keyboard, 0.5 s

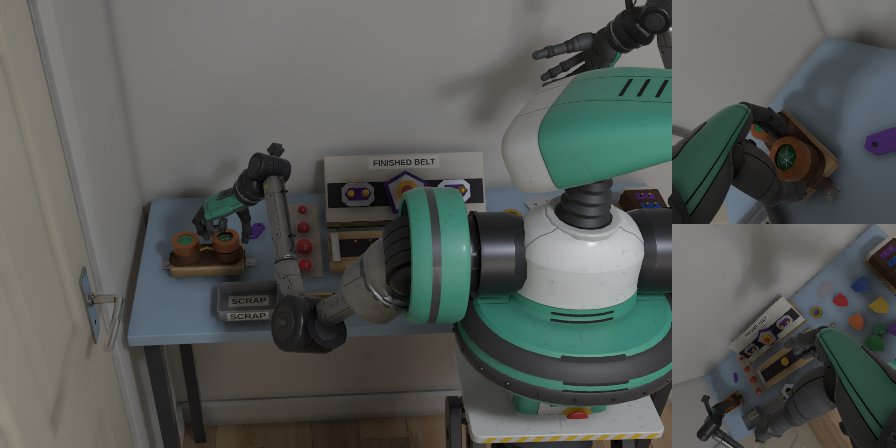R 370 706 1323, -91 40 6, 36 73 58, 96, tips 15 -12 123, 21 106 124, 4 106 125, -13 107 122, -28 104 102. L -220 1094 1326, -1 100 0, 97 1 -24, 64, tips 16 -8 125, 24 -86 126, 7 -87 125, -10 -40 61, -22 -40 55. Base. Camera 1171, 0 63 78, 100 0 0

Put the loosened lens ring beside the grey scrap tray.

L> f1 s1 k1 e60 x1 ring 0 0 3
